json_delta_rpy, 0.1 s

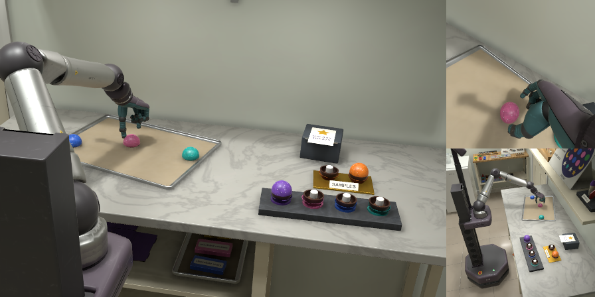R 691 74 60, 0 0 -100, 95 -30 0, 43, tips 15 7 125, 15 87 125, 6 43 74, -10 40 66, -22 39 60. Base. Camera -783 -416 763, 89 12 -45, 15 -99 4

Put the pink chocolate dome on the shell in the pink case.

{}
